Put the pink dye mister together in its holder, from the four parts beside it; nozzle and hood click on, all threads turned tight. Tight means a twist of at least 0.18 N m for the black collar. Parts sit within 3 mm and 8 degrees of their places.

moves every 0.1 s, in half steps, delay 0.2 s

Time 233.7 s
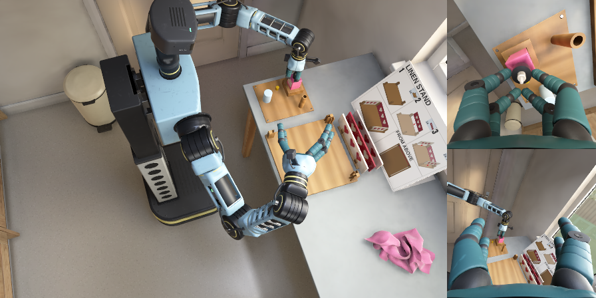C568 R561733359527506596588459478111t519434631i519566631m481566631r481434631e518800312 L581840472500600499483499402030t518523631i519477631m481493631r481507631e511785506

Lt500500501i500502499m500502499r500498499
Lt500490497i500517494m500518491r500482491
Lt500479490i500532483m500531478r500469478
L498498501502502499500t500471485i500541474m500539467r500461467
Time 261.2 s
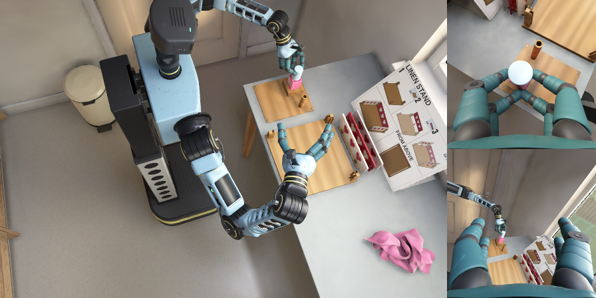C568 R561733359527507596588459478111t519434631i519566631m481566631r481434631e518800312 L582834474541582460430500429028t519521630i519477631m481495625r481505625e490788529

L497520503
L498520501
L498522501
hold
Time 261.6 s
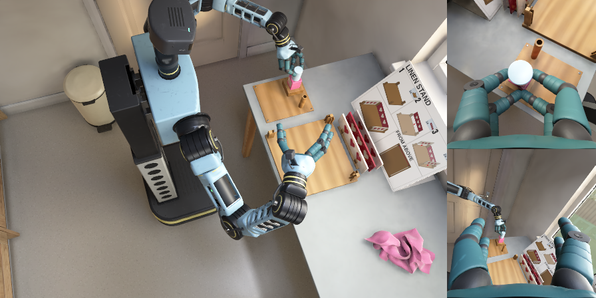C568 R561733358527506596588458478111t519434631i519566631m481566631r481434631e518800312 L582835474543581459430501429028t519521630i519476631m481495625r481505625e489789529

hold
hold
L498506501
L498496501
L498490501
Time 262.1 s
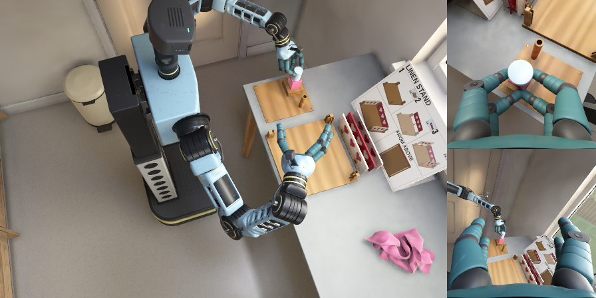C568 R561733358527506596588459478111t519434631i519566631m481566631r481434631e518800312 L582836474543580459430501429028t519521630i519477631m481495625r481505625e489789528

L498486501
hold
hold
hold
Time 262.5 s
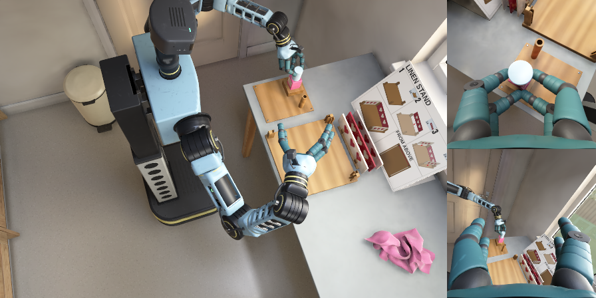C568 R562734359527507596588459478111t519434631i519566631m481566631r481434631e518800312 L582835474542581460430500429028t519521630i519477631m481495625r481505625e490789529

hold
hold
hold
L498502501
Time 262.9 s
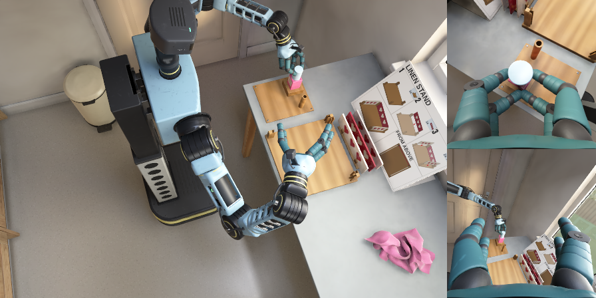C568 R561733359527506596588459478111t519434631i519566631m481566631r481434631e518800312 L582834474542582460430500429028t519521630i519477631m481495625r481505625e490788529

L498504501
L497506500
L496506501
hold
hold
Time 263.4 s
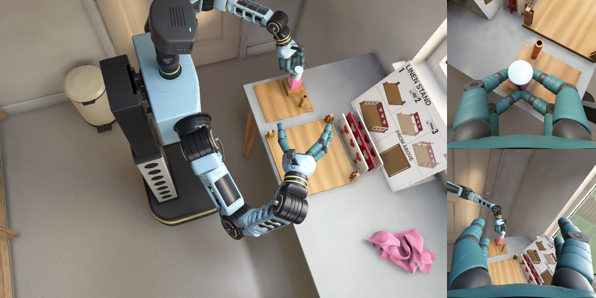C568 R561733359527506596588459478111t519434631i519566631m481566631r481434631e518800312 L582834474541582460430500429028t519521630i519477631m481495625r481505625e490789528

hold
Lt500477490i500536482m500519488r500481488
Lt500492498i500513496m500507497r500493497
Lt500501500i500499500m500499500r500501500
Lt500503500i500497500m500497500r500503500
Lt500505500i500496500m500495500r500505500
Lt500516501i500486500m500478504r500522504
